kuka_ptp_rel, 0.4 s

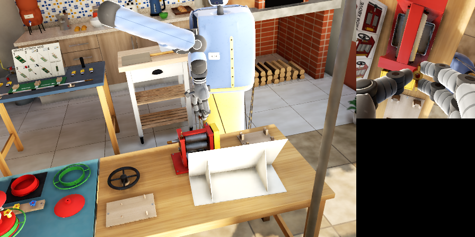R joints 128 34 -119 130 -66 19 -26, 584 -132 253, 1 0 -100, -88 -47 -1, 7, tips 0 -15 176, 15 15 178, -15 13 178. Torso joints 655. Base. Camera 1887 -82 1039, -85 -11 -52, -7 99 -11

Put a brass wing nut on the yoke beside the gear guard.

PTP_REL {A1 0.08, A2 -1.39, A3 0.42, A4 1.59, A5 1.61, A6 -0.36, A7 -11.58}
GRIP(0.0)
SET_middle({middle_x 0.0, middle_y -0.9, middle_z -0.4})
SET_torso({t1 0.9})
